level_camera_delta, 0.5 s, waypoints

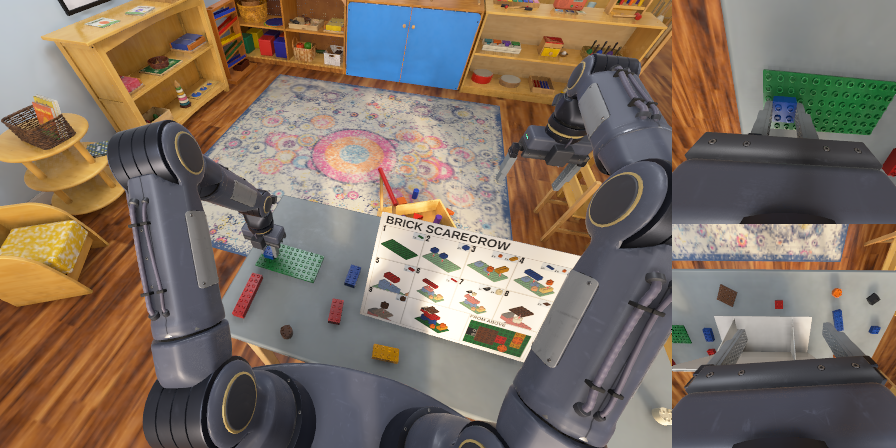R 434 442 477, 0 100 1, 98 0 -20, 110. L -204 741 482, 0 100 0, 95 0 -31, 31. Base. Camera 768, 0 78 62, 100 0 0

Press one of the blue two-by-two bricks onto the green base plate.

R500501502500500500500 L501505501500500500511 B500500500
